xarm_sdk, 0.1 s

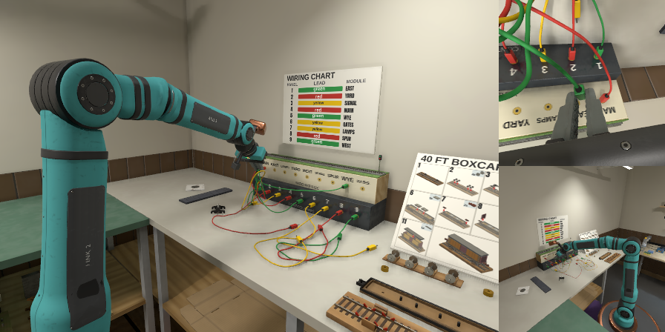R 789 -228 156, 68 -18 -71, 26 97 0, 11. Camera -335 -447 417, 95 22 -21, 22 -97 0
arm.set_servo_cartesian([788.7, -227.9, 156.3, 179.7, 44.7, 164.6])
arm.set_gripper_position(83)

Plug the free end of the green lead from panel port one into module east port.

arm.set_servo_cartesian([816.4, -238.8, 150.6, 180.3, 44.9, 153.7])
arm.set_gripper_position(0)
